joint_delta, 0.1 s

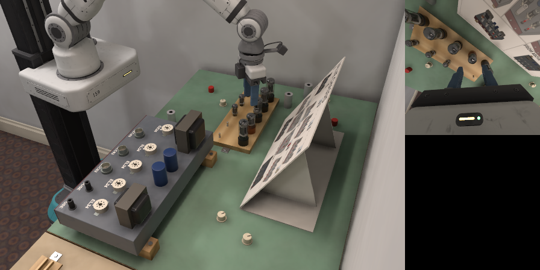R joints -12 44 83 0 53 -37, 672 128 148, 0 0 -100, 76 -66 0, 44. Torso joints 534. Base. Camera 1132 -745 795, -47 63 -62, 83 56 -6

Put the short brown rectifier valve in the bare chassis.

R500505500500495500500
